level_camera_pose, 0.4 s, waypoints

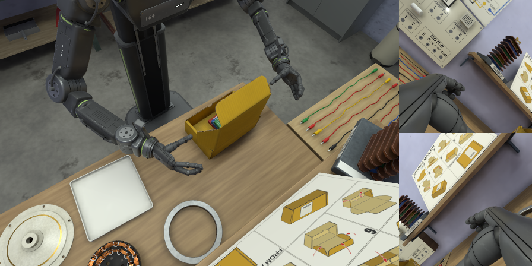R 22 595 262, 96 -1 28, 28 -5 -96, 81, tips 12 -11 103, 18 89 104, 3 90 106, -10 90 102, -24 88 86. L 336 595 510, -49 -1 -87, -87 5 49, 81, tips 13 10 103, 17 -89 104, 4 -89 105, -10 -90 103, -24 -88 86. Base. Camera 778, 5 88 48, 100 -6 0
R505649316596499528528495404081t500500500i500500500m500500500r500500500l500500500 L584649378451499413413505549081t500500500i500500500m500500500r500500500l500500500 B500500500

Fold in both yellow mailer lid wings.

R508649314t500502501i500498501m500498500r500498500l500498501 L585649375451498413413505549081t500494501i500506501m500503500r500502500l500502501
